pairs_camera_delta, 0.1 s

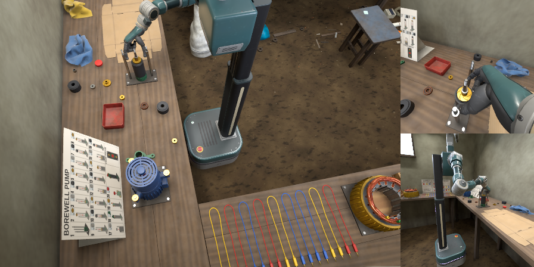R -320 -385 1355, 8 82 56, -98 17 -11, 48, tips 15 3 125, 15 90 126, 6 43 74, -10 41 65, -22 39 59. Base. Camera 2036, 3 -43 -90

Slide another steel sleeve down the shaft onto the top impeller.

position x=-1 y=-1 z=+0 rotation rx=+0.0 ry=-0.1 rz=+0.0 grip=+10 thumb thumb_x=+0 thumb_y=-5 thumb_z=-1 index index_x=+0 index_y=+8 index_z=-2 middle middle_x=+0 middle_y=+0 middle_z=-1 ring ring_x=+0 ring_y=-1 ring_z=+1 little little_x=+0 little_y=+0 little_z=+0 | base forward=+0 left=+0 turn_left=+0.0
